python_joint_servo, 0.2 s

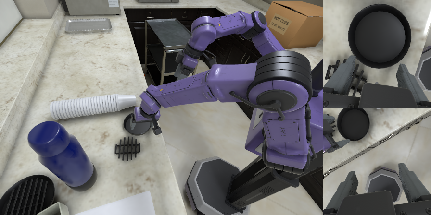R joints 125 3 81 76 89 94 -162, 489 114 226, 23 19 -96, 44 -90 -8, 77. L joints 154 13 -1 105 -3 -38 -33, 548 295 67, 27 -4 -96, -68 -71 -16, 77. Torso joints 726. Camera 302 627 636, 29 -61 -74, -86 -50 7
right.servo_j([2.187, 0.057, 1.419, 1.327, 1.548, 1.632, -2.821])
right.gripper.move(0.077)
left.servo_j([2.683, 0.231, -0.013, 1.836, -0.052, -0.669, -0.579])
left.gripper.move(0.077)
torso.move(0.726)

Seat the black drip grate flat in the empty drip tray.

right.servo_j([2.048, 0.020, 1.407, 1.337, 1.471, 1.397, -2.848])
left.servo_j([2.740, 0.573, -0.060, 1.793, -0.087, -0.741, -0.822])
left.gripper.move(0.083)
